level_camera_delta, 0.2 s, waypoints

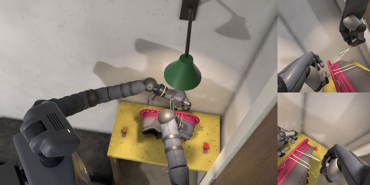R 219 1239 594, -7 98 17, 98 10 -16, 0, tips 17 39 107, 19 50 108, 7 44 68, -10 41 61, -22 40 56. L 247 1259 729, 50 83 -26, -82 55 17, 5, tips 18 -33 106, 18 -61 108, 7 -44 74, -10 -40 66, -22 -39 60. Base. Camera 1487, 1 83 55, 100 -1 0

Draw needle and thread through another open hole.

R497460490511500499500t501505498i501495497m500500500r500500500l500500500 L506494499507492499499t500500500i500500500m500500500r500500500l500500500 B500500500
